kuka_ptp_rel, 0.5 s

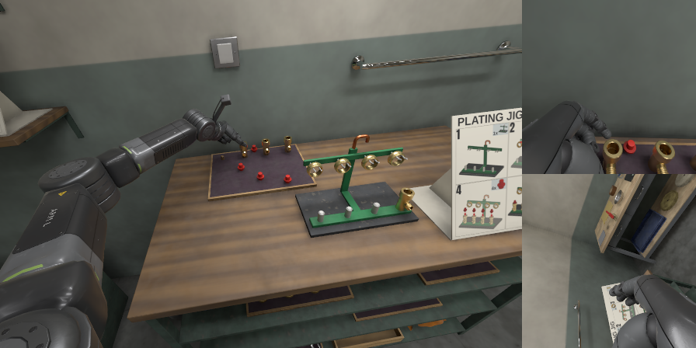R joints 29 135 26 131 -100 56 13, 409 -257 1339, 91 40 10, 40 -81 -43, 96, tips 15 -12 123, 21 106 124, 4 106 125, -13 107 122, -28 104 102. L joints 84 65 -76 69 62 -40 84, 675 520 922, 55 -38 -74, -57 -82 0, 31, tips 15 -15 125, 15 -79 126, 6 -43 74, -10 -40 66, -22 -39 60. Torso joints 217. Base. Head 33 32. Camera 126 50 1316, 64 46 -61, 54 -84 -6

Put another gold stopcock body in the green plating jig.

L: PTP_REL {A1 -0.20, A2 -0.89, A3 0.32, A4 -2.64, A5 2.00, A6 0.84, A7 -2.80}
L: GRIP(31.2)
